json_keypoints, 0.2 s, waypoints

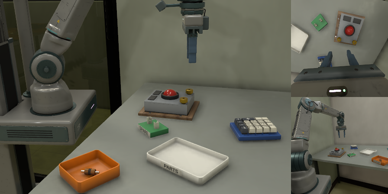R 555 -151 187, 1 0 -100, -5 100 0, 47. Camera 511 -1092 396, -9 94 -33, 100 9 -3
{"arm": {"points": [554.0, -150.4, 306.6, 556.5, -184.2, 186.6, 552.8, -116.8, 186.5]}}

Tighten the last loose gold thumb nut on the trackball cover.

{"arm": {"points": [555.6, -150.4, 310.9, 557.8, -184.1, 190.9, 554.4, -116.7, 191.0]}}
